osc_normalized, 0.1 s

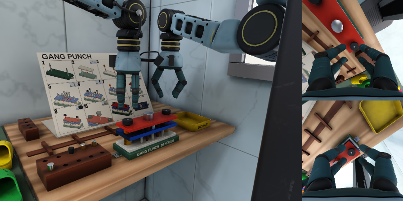R 374 -207 153, 0 0 -100, -58 -82 0, 30, tips 19 -23 131, 19 23 131, -19 23 131, -19 -23 131. L 347 -42 150, 0 0 -100, -84 54 0, 30, tips 19 23 131, 19 -23 131, -19 -23 131, -19 23 131. Base. Camera -121 232 295, 77 -58 -25, -59 -80 3

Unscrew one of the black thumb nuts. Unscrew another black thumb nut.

[-0.007, -0.001, -0.004, 0.004, -0.007, -0.010, 0.46, 0.000, 0.000, 0.000, 0.000, 0.000, 0.000, 0.000, 0.000, 0.000, 0.000, 0.000, 0.000, 0.000, 0.000, 0.000, 0.000, 0.000, 0.000, 0.47, 0.000, 0.000, 0.000, 0.000, 0.000, 0.000, 0.000, 0.000, 0.000, 0.000, 0.000, 0.000, 0.000, 0.000, 0.000]
